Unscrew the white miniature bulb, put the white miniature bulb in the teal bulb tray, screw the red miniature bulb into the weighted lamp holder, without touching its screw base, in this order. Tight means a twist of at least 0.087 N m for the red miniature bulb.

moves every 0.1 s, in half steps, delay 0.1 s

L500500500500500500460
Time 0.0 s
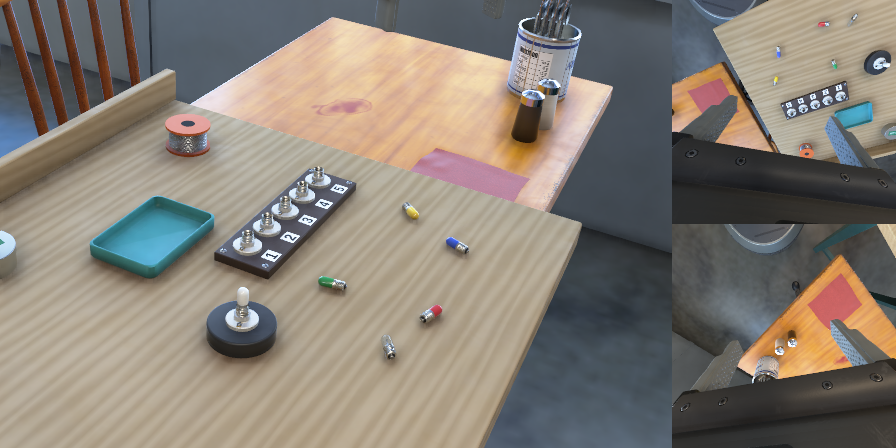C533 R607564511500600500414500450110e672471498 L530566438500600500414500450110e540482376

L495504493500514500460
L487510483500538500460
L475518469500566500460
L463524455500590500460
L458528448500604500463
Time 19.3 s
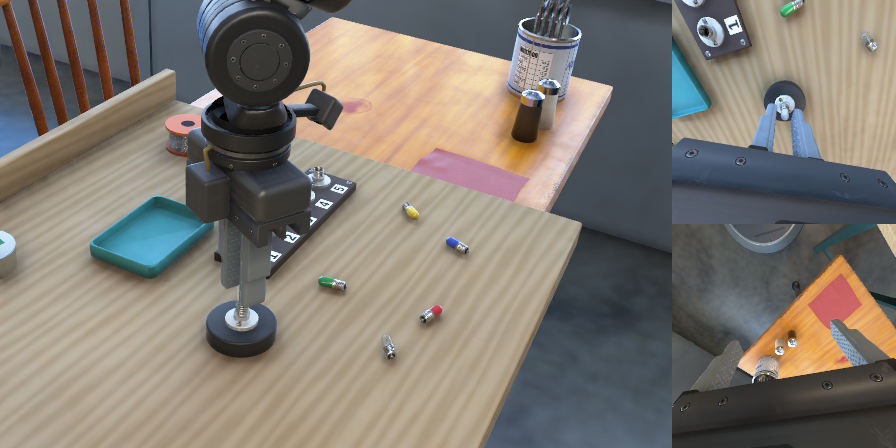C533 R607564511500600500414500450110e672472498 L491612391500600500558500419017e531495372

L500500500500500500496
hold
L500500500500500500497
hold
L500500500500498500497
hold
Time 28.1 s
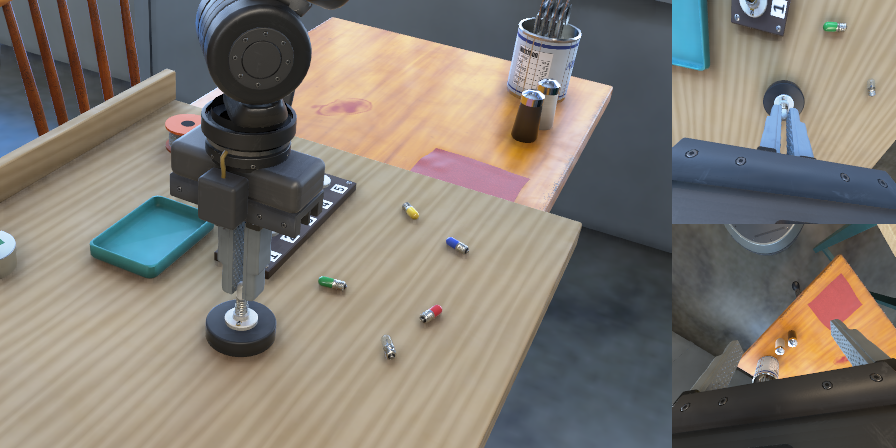C533 R608564511500600500414500450110e672471498 L491611391500600500594500466009e531497368

L500506500500378500500
L500506498500378500500
L502506498500376500500
L502506498500376500500
L502506500500376498500
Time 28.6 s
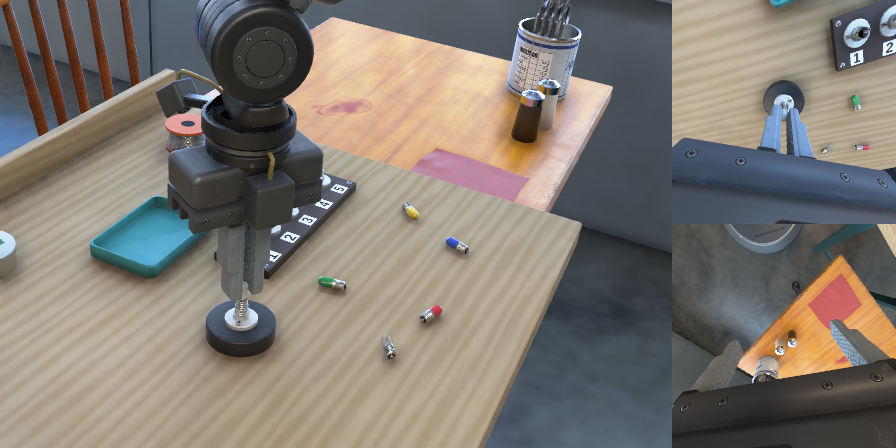C533 R608564511500600500414500450110e672471498 L491611391499600500577500564009e531502361

L502506500502376498500
L502506500502376500500e497524481
L502506500500378500500
L502506500500378498500
L502506500500378498500
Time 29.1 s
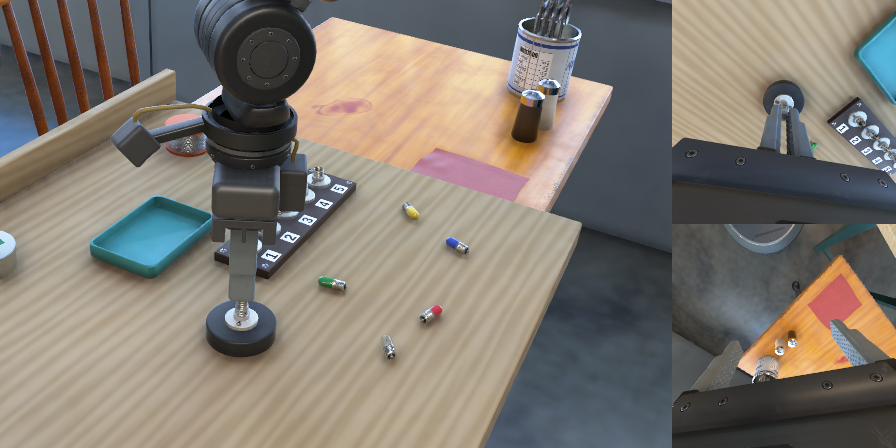C533 R608564511500600500414500450110e672471498 L491611391499600500484500599009e531507356

L502506500500378498500
L502506500500376498500
L502508500500378498500
L502508500500380500500
L502508502500378500500
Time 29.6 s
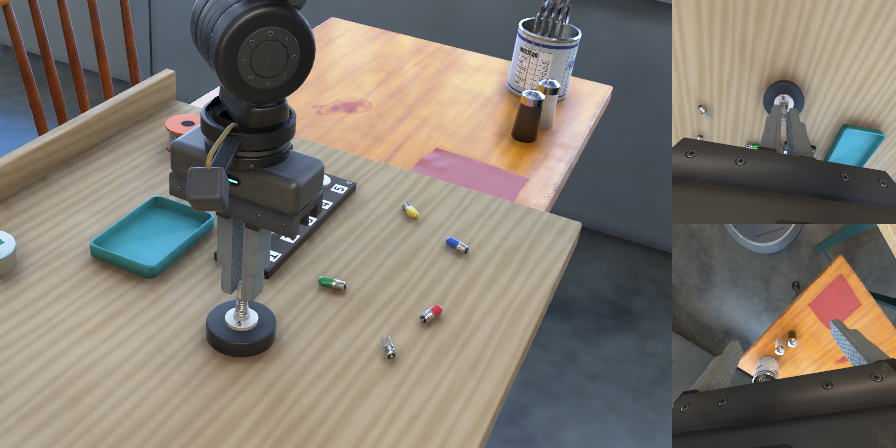C533 R608564511500600500414500450110e672471498 L491611391500600500407500536009e530513352

L502508502502378500500
L500508502502376498500
L500508500502378498500
L500508500500376498500
L500506502500378498500
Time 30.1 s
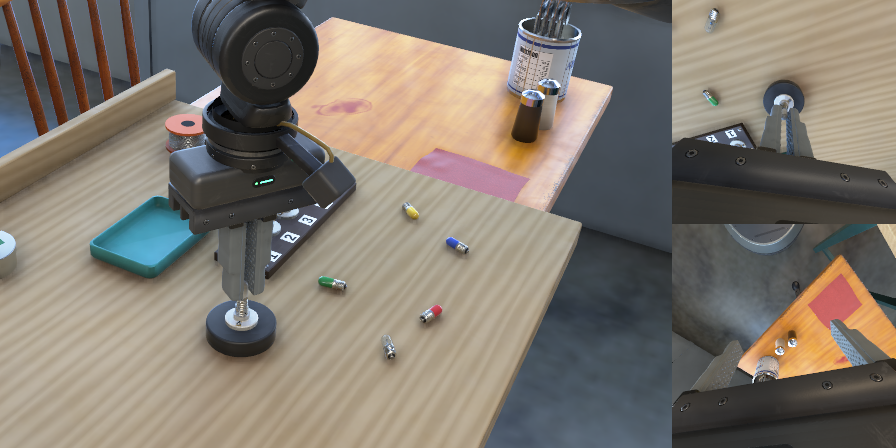C533 R608564511500600500414500450110e672471498 L491611391499600500422500437009e530518349

L500506502500378498500
L500506502500378500500e500502498
L500502500500386500500e502490502
L500498500500424500500
L500494500
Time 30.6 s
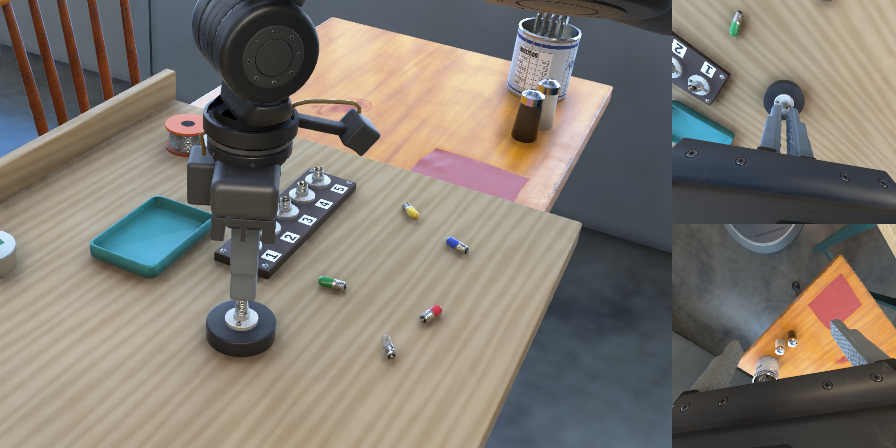C533 R608564511500600500414500450110e672471498 L491611391500600500510500400009e530520348

hold
hold
L500498500500500500500
hold
hold
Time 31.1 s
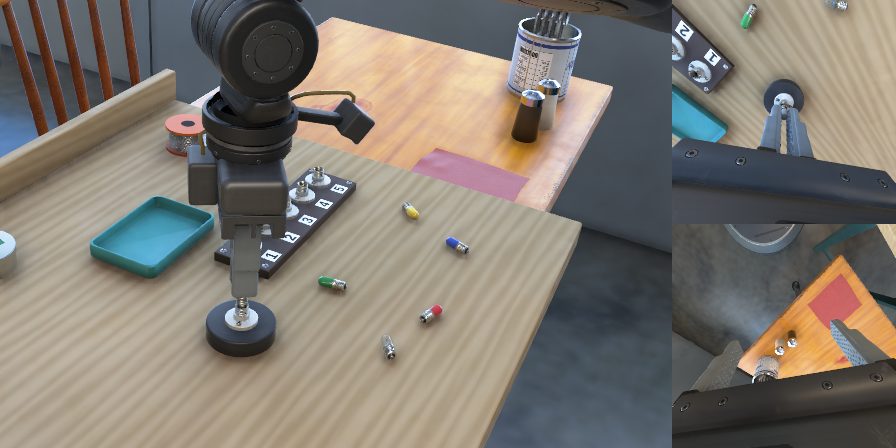C533 R607564511500600500414500450110e672471498 L491610391500600500517500401009e530520348

L500480500504522501500
L499460504508546499500
L494456509512574502500
L489470518516596503500
L484486522519608507500
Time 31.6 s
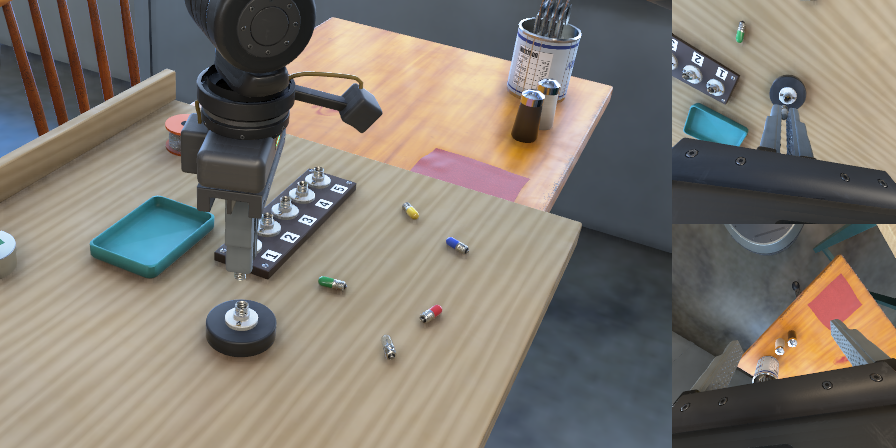C533 R608564511500600500414500450110e672471498 L490604392500600506481506402009e532516347

L479494525521612510500
L481496525520612514500
L481496525521610518500
L483498526521608522500e501488508
L481498527522608526500
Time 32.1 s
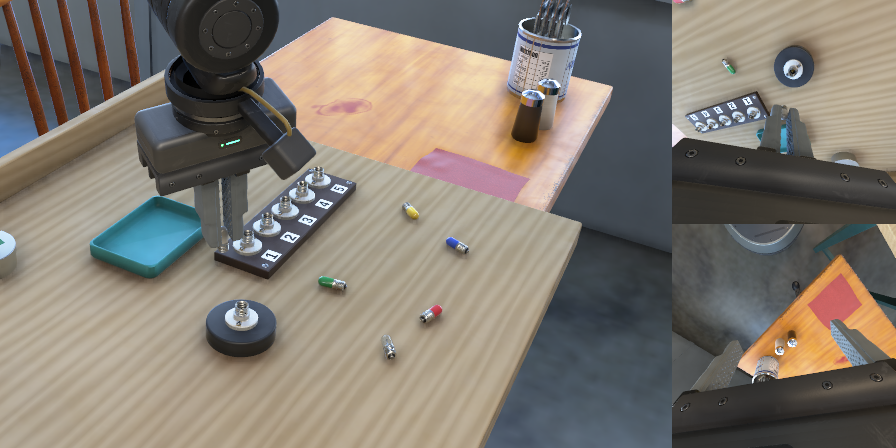C533 R607564511500600500414500450110e672471498 L486602398503597522409512460009e533514348

L481500527521608530500
L479500527523608532500
L481502527524608537500
L481502525524606539500
L481502525525604543500
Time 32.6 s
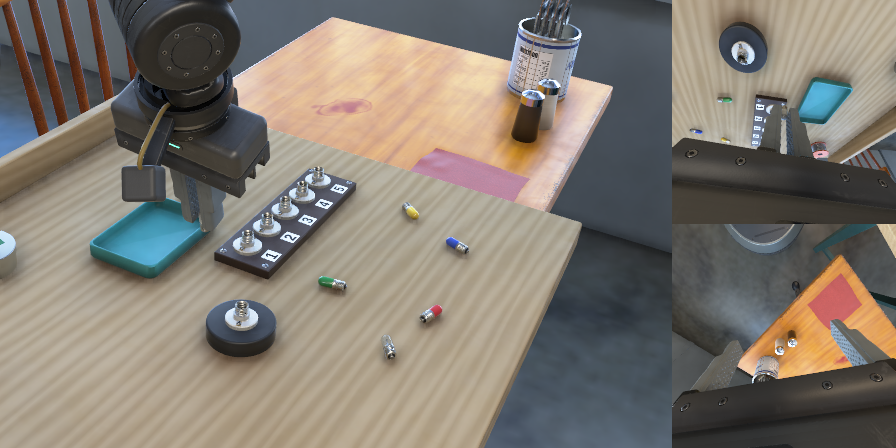C533 R607564511500600500414500450110e672471498 L481603405505593537414485549009e532512351

L481500527525600545500
L481502527526600549500
L481504527525600553500
L479504527527596555500
L479504527527596557500
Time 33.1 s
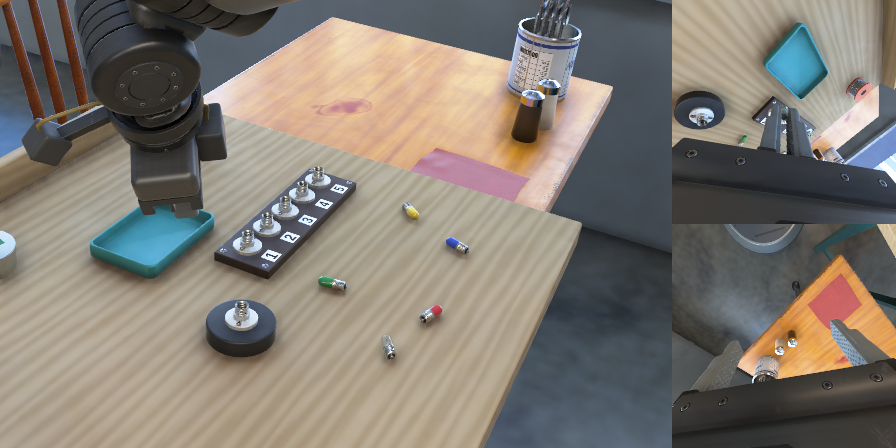C533 R607564511500600500414500450110e672471498 L476604412507586551493449586009e529514353

L481504525526592561500
L481506527527590564500
L481508527529588566500
L481512527528586570500
L481522525530582572500
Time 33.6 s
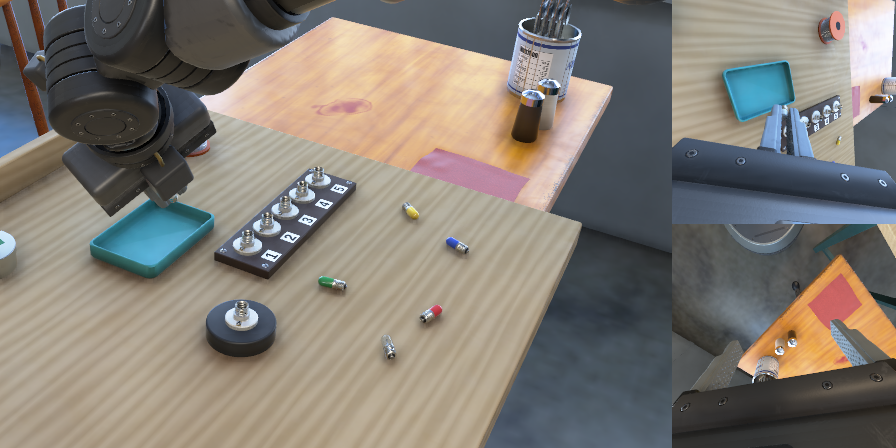C533 R607564511500600500414500450110e672471498 L471605418509576564577453544009e526518357

L481530525528578572500
L486536522524566563500
L489534516518548548500
L494522509512526526500
hold
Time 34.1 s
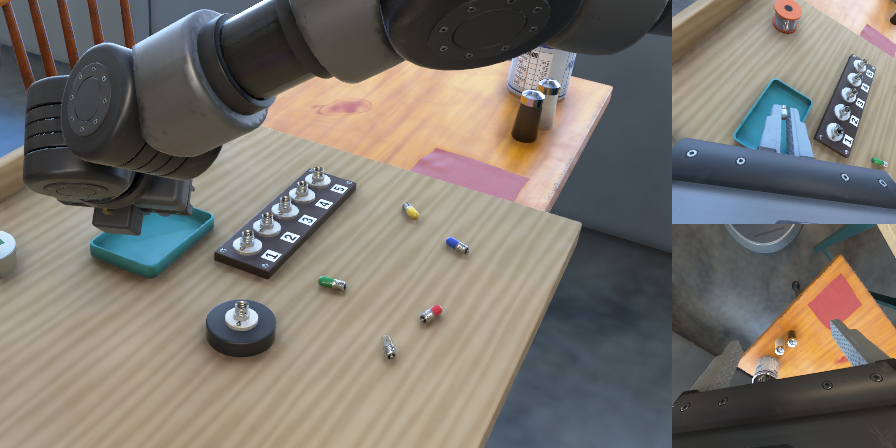C533 R607564511500600500414500450110e672471498 L468613423511567573599497488009e521529360

hold
hold
hold
L500512500
L498524500500500502500
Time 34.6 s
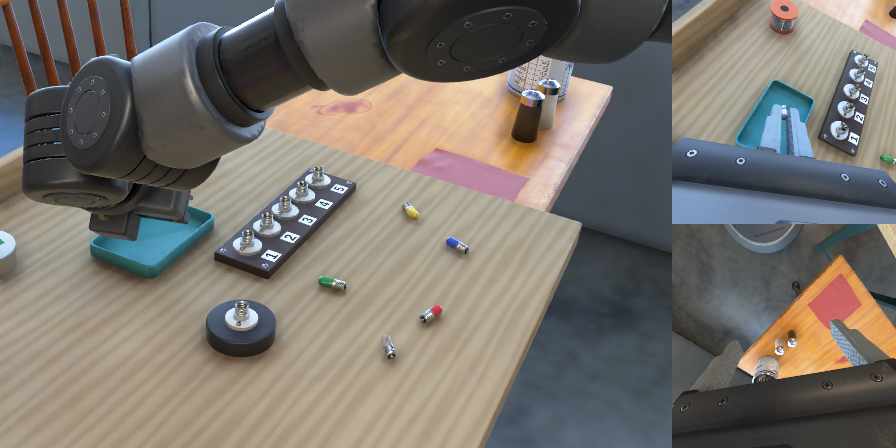C533 R607564511500600500414500450110e672471498 L468613423511567574599500486009e521531359

L500528500
L500524500500500500514
hold
hold
L500500500
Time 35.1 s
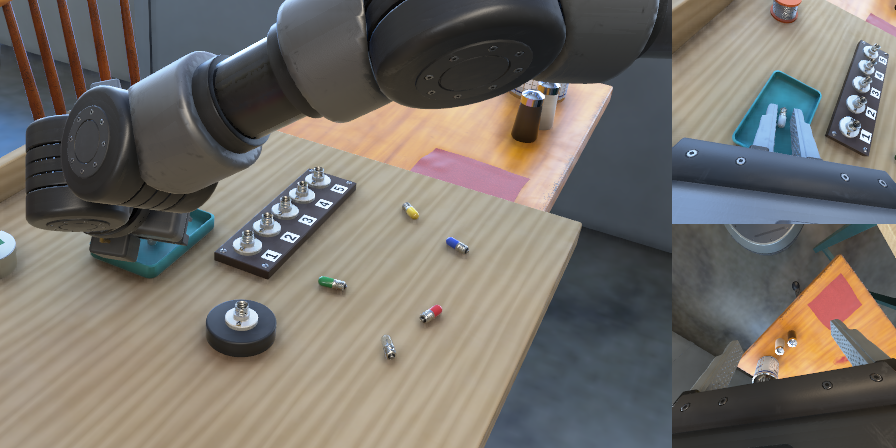C533 R607564511500600500414500450110e672471498 L467619423511567574599500486023e520535360

hold
hold
hold
L502478500498498498500
L504454499495492493500
L523436496487480481500
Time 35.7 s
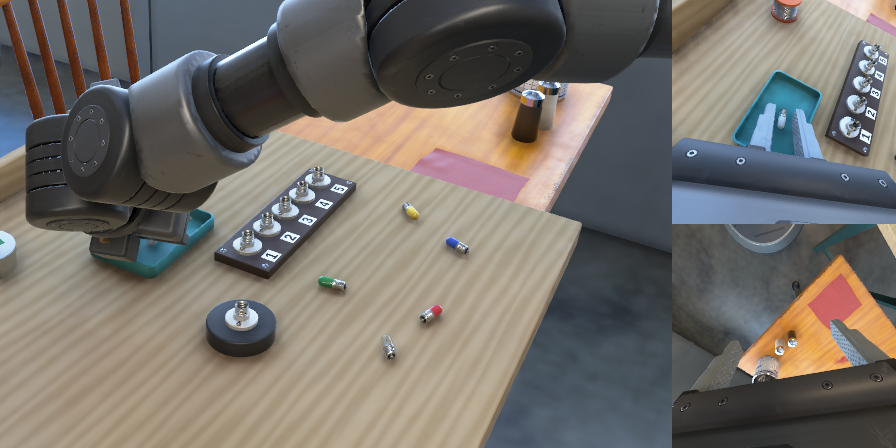C533 R607564511500600500414500450110e672471498 L467618423511567573599499486023e520534360

L547436488479464468500
L572454480471446456500
L590476473464434449500e543396497
L599494470463428447500e542408501
L600500471462424449500e542420503
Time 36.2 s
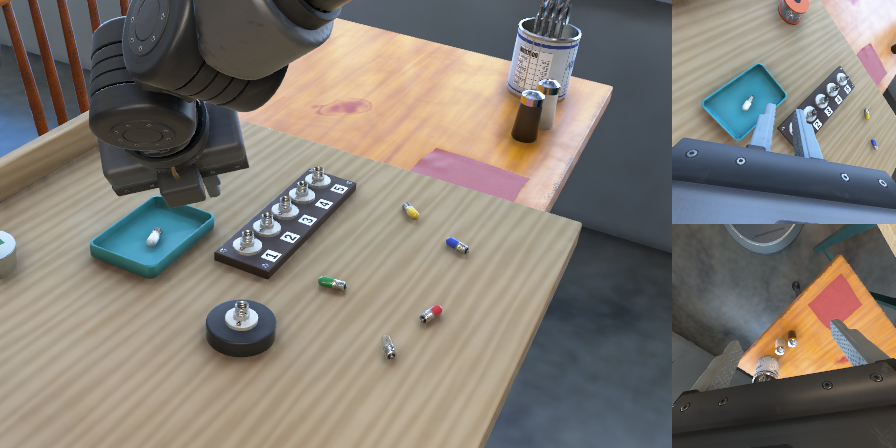C533 R608564511500600500414500450110e672471498 L480606420507578563593472523023e528511358

L601502471464420453500e542430503
L600502471465418457500
L602502471464416463500
L600502473465416468500
L602502471466412472500e530448526
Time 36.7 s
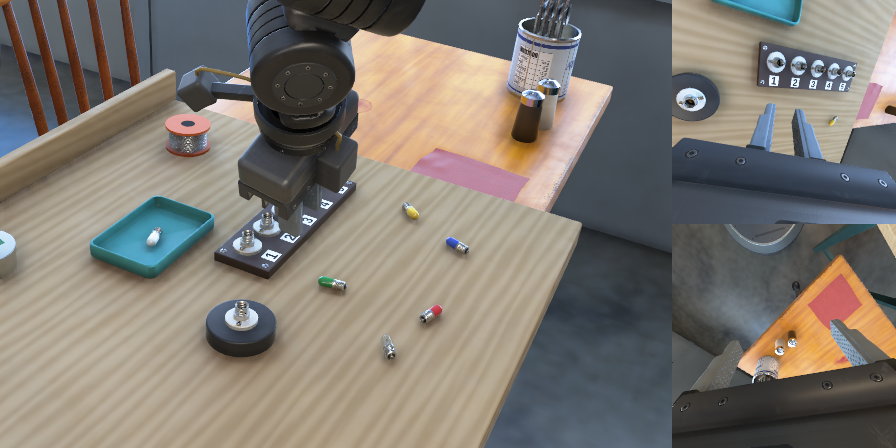C533 R607564511500600500414500450110e672472498 L505606413504591540541462583023e538494359

L598504472468410476500
L598508472467408480500
L592516475468410484500e495484538
L572530480471416491500e472506542
L549546486474426496500e452524555
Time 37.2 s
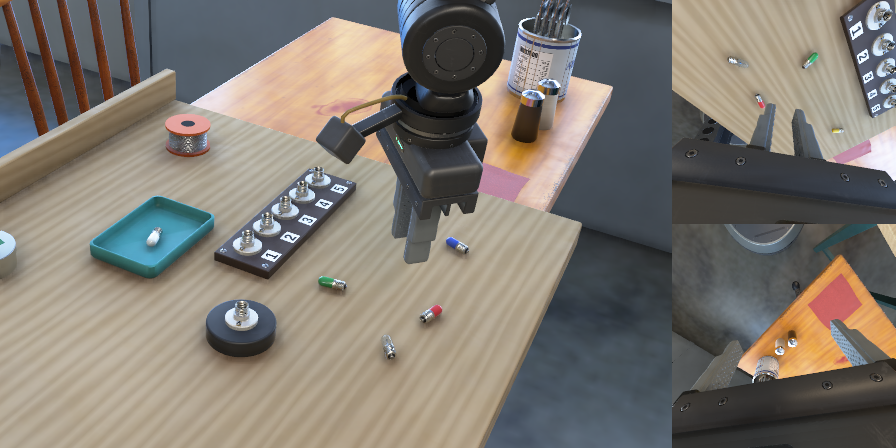C533 R608564511500600500414500450110e672471498 L529608406501599515464487592023e543484366

L524554492482444497500e445536561
L509552497488460498500e450538552
L500532500494478501500e469528529
hold
L502500500
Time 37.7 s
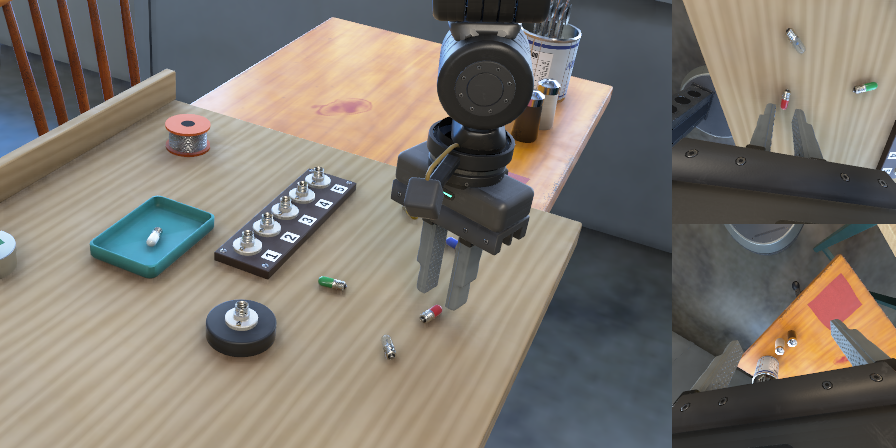C533 R607564512500600500414500450110e672471498 L535619404500600500427499569023e532492378

hold
hold
L498508498498500498500
L501516496
L501518496
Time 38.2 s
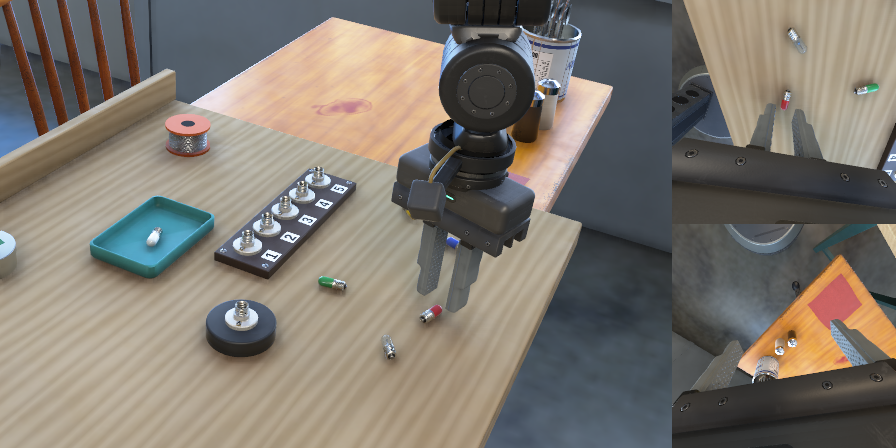C533 R607564511500600500414500450110e672471498 L535619404499600500427500568023e531492378

L500516500
L500510500
hold
L500500500500498500500
L500500500500498500495
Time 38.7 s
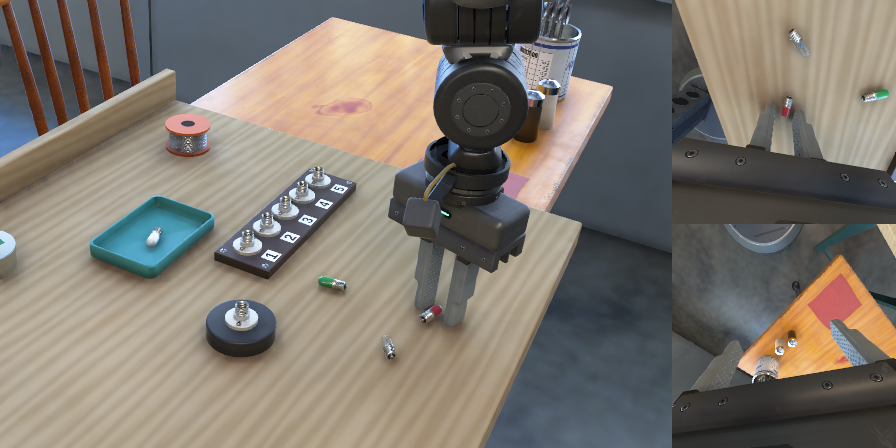C533 R607564511500600500414500450110e672471498 L535623403500600500427500568023e528496378

L500500500
hold
L500500500500500500495
hold
L502498500500500500496
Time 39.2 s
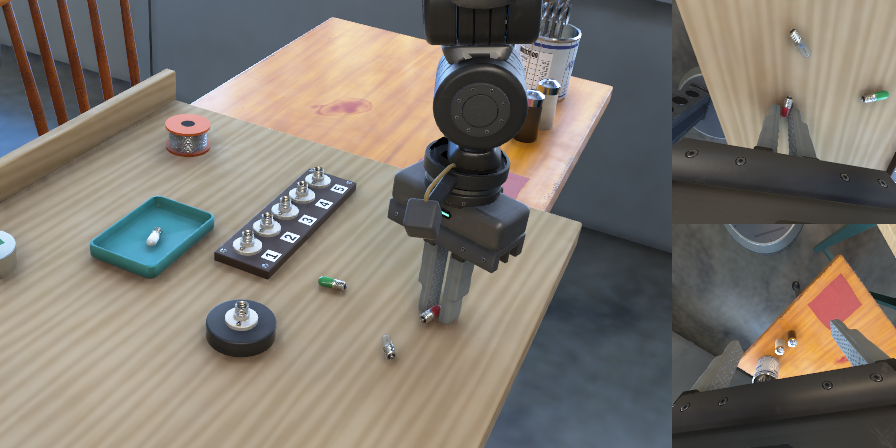C533 R607564511500600500414500450110e672471498 L535623403500600500426500568013e528496378

hold
L500500500500500500497
L500500500
hold
hold
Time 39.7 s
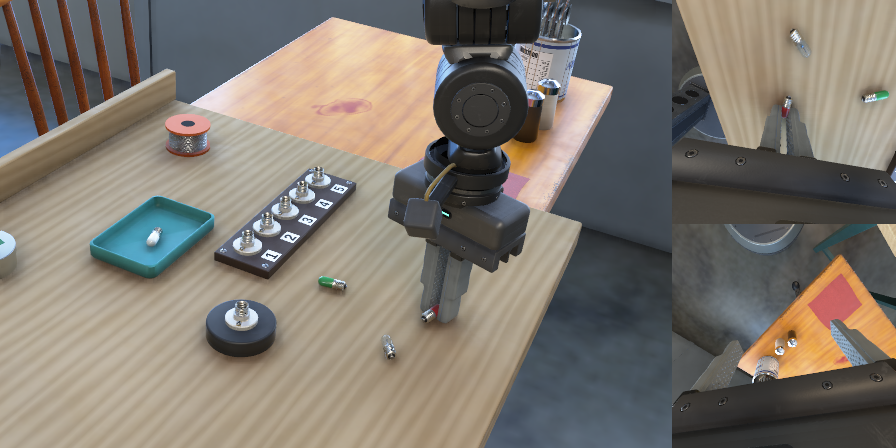C533 R607564511500600500414500450110e672471498 L535623403500600500426500568009e528496378

hold
L500496500
L500494500500494500500
L500496502500456500500
L498498502500412500500
L498498502500386500500e502490521
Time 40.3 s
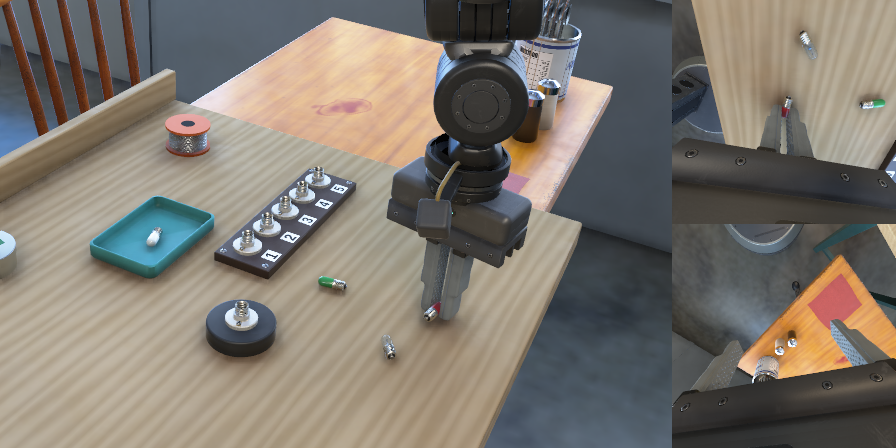C533 R607564511500600500414500450110e672471498 L535622403500600500415500553009e529495378

L498500500500380500500
L498500502500380502500
L496502499500388502500e501494518
L498502500500426500500
L500504500500468500514
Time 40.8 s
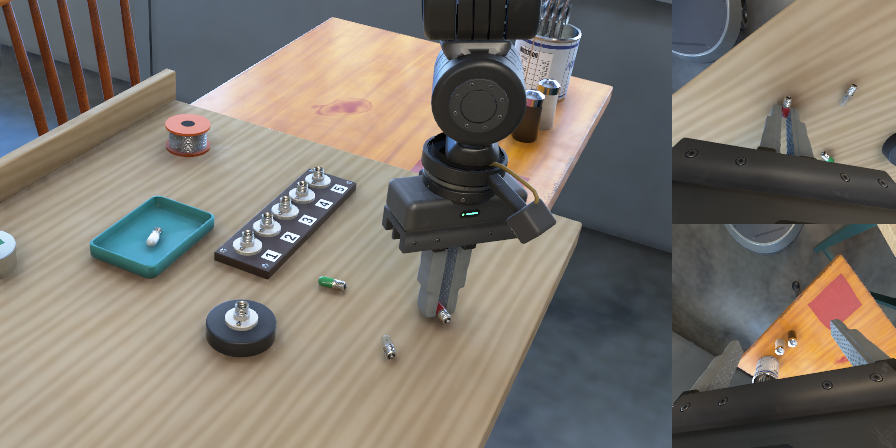C533 R607564511500600500414500450110e672471498 L534622403500600500409499459009e529493383

L500502500500494500500
hold
hold
L502500500
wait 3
L502496498491498494500
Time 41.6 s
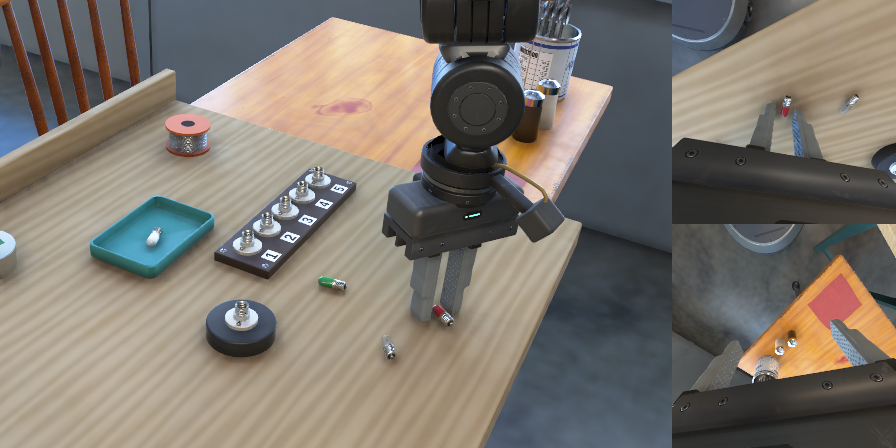C533 R607564511500600500414500450110e672471498 L534623403500600500412500453023e529493384

L503494496482498489500
L503492496469500482500e492500570
L503492496459500477500e484516570
L503492496453500476500e477532573
L503494494452500473500e472544576
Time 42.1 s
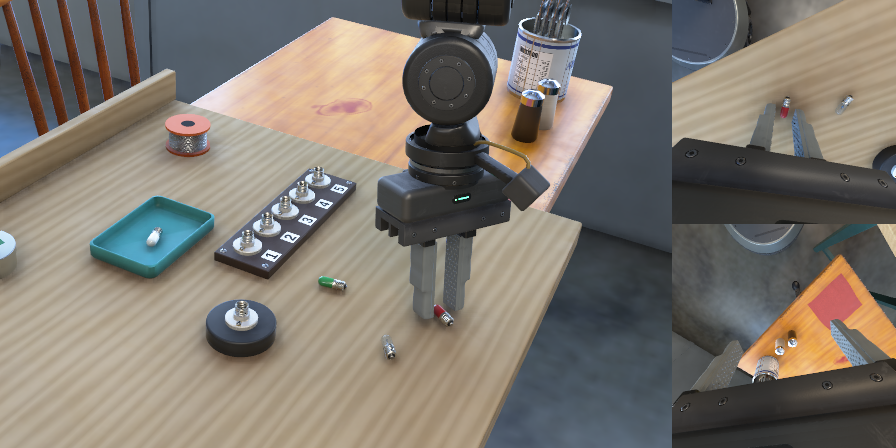C533 R608564511500600500414500450110e672471498 L535621402511598481412500452023e528494396

L503496494452500473500e470556580
L503496496452500473500e472564580
L503496496452500473500e477572585
L503498496455500476500e482576580
L504498499463500479500e487568565
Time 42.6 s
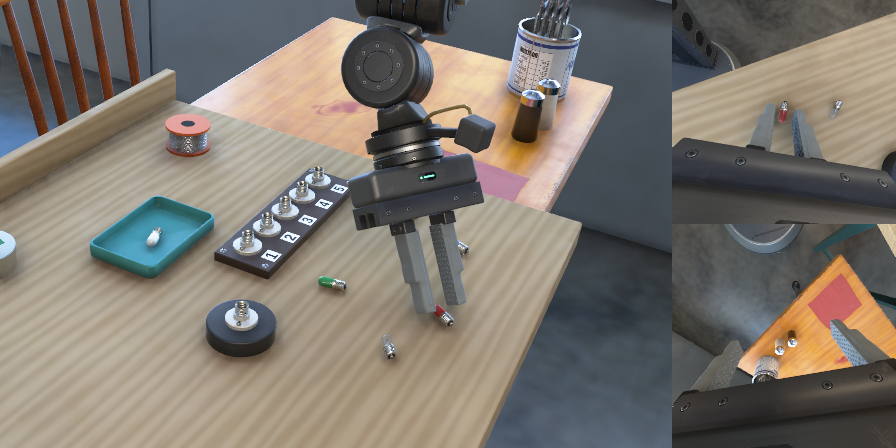C533 R607564511500600500414500450110e672471498 L535620401531577444412500452023e521507415

L504498499472500485500e492556547
L502498498485500491500
L502500498494500497500
L500500500
hold
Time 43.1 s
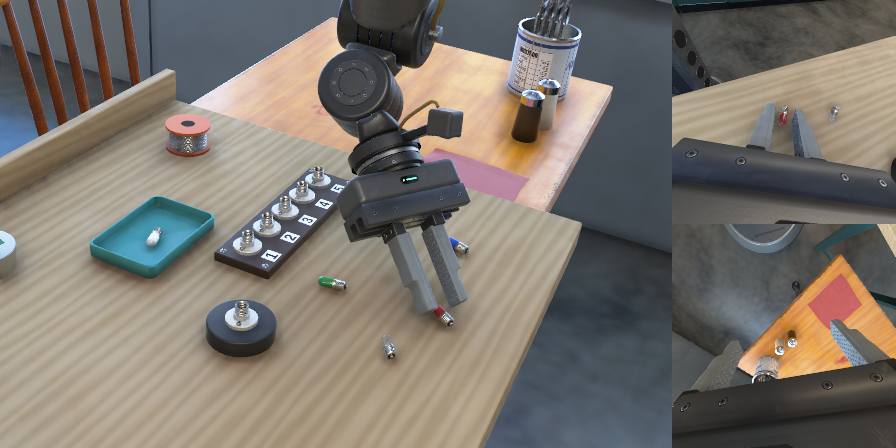C533 R607564511500600500414500450110e672472498 L536620401539560430412500452023e519518425

hold
L500502498e495506493
L498506498500500500493e492512488
hold
hold
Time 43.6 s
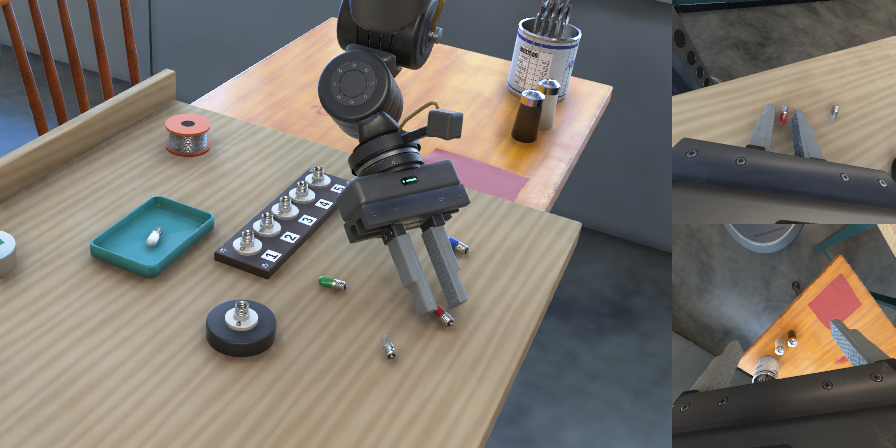C533 R607564511500600500414500450110e672471498 L536620401539560430412500452023e519520425

L500500500500502500494
hold
L502498500500500500497
hold
L500500500500500500497
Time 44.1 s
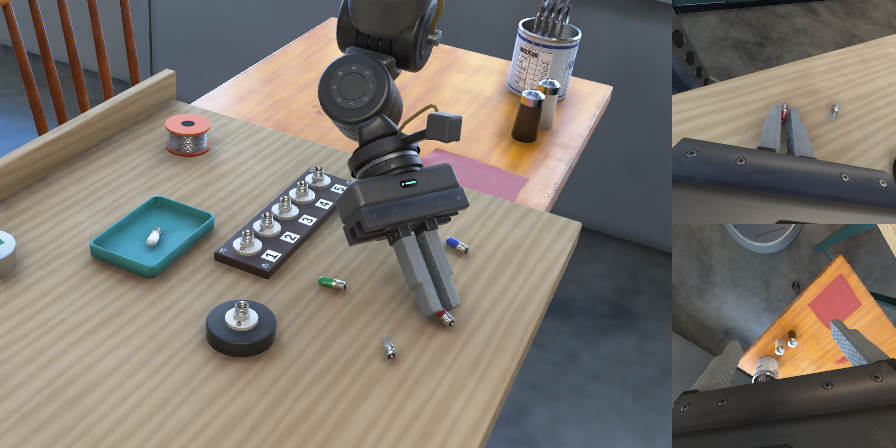C533 R607564511500600500414500450110e672471498 L536621401538560430412500452009e518520424

hold
hold
hold
L500480500502500500500
L500456498504500503500
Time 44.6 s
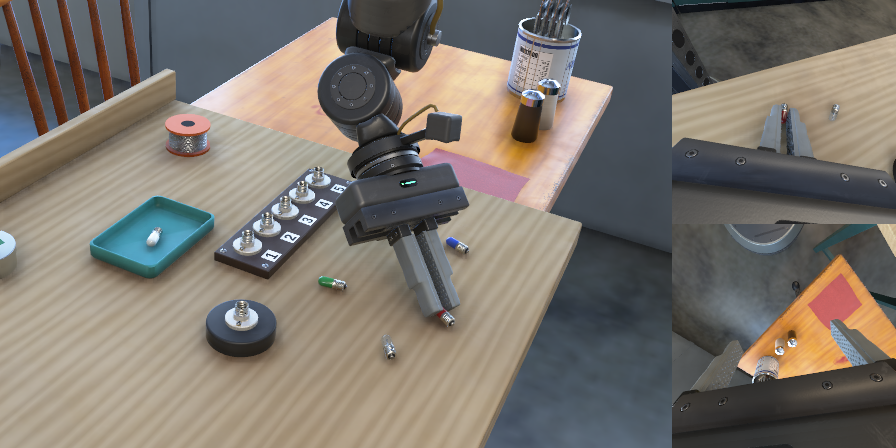C533 R607564511500600500414500450110e672471498 L536621401538560430412500452009e518520425

L496430497509500508500
L490416496516498513500
L471428491529498521500
L454452486540498529500
L440474483547498535500
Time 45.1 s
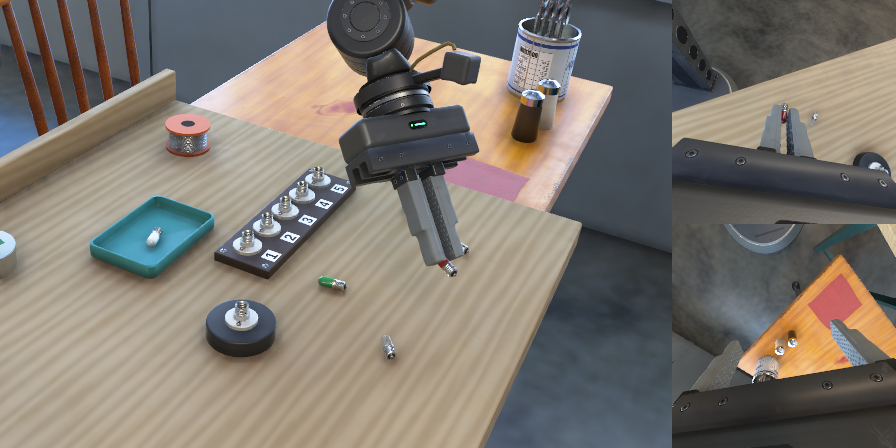C533 R608564512500600500414500450110e672471498 L533605400533571438413498452009e522503409

L434488482549498535500
L434496484549498535500e538496338
L436500485549498535500e551492359
L433498486549496535500e562494367
L434498484551496535500e568508368
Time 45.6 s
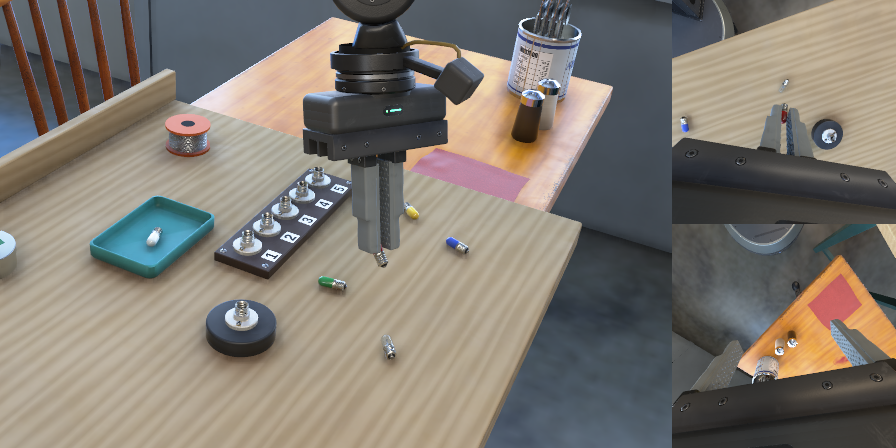C533 R607564511500600500414500450110e672471498 L517602396509596474415494448009e531498368

L434500484551496535500
L434500482551496535500
L434502482551496533500
L436504485551496533500
L446512486547496531500
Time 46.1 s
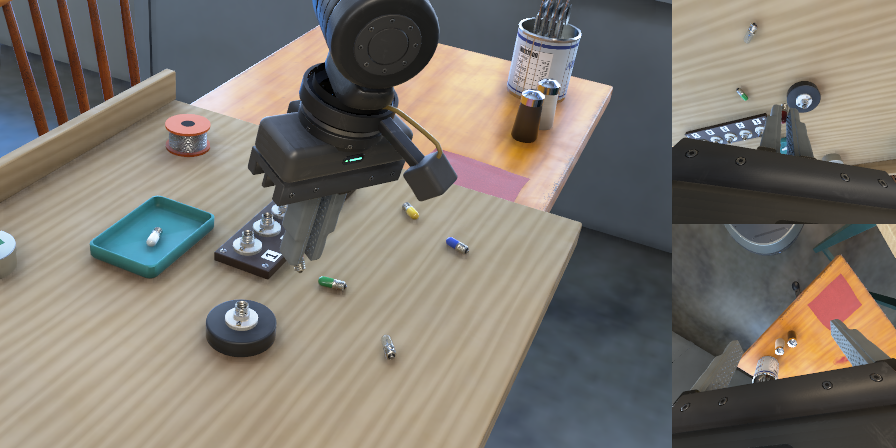C533 R607564511500600500414500450110e672471498 L501602393481597517418494442009e547503338

L457520489542498528500
L473528491531498520500
L489532496520498514500
L498522500511498508500
L500508500
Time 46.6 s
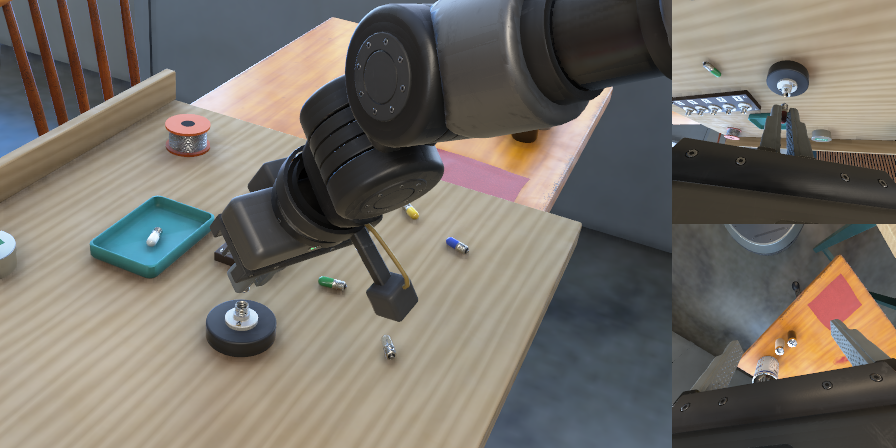C533 R607564511500600500414500450110e672471498 L492608390463581545421497439009e557517323

hold
hold
hold
L500506500498500502500
L500514502497500504500
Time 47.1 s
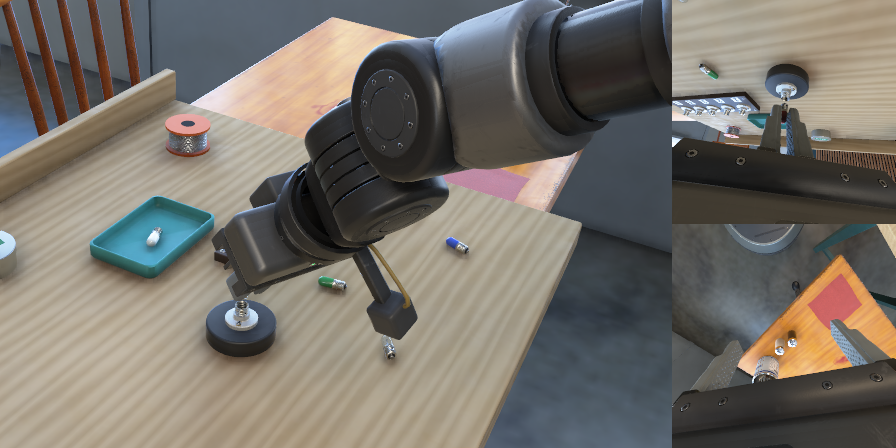C533 R607564511500600500414500450110e672471498 L491609390461580546421497439009e557518322

L500514502
L500510500
L500506500498508500500
L500504500498520500500
L500504500500534500500
